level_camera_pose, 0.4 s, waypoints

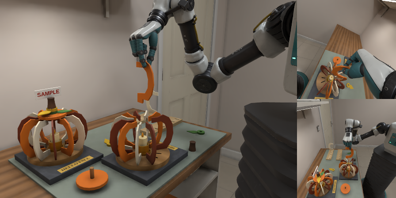R -7 78 738, 5 98 -17, -79 -7 -61, 0, tips 15 39 124, 16 55 126, 6 44 65, -10 41 58, -22 40 53. Base. Camera 422, 0 25 97, 100 -1 0
R498519434505598483421493439000t500500500i500500500m500500500r500500500l500500500 B500500500

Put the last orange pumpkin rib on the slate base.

R512551419507598483429493430000t501507498i501494498l501500500
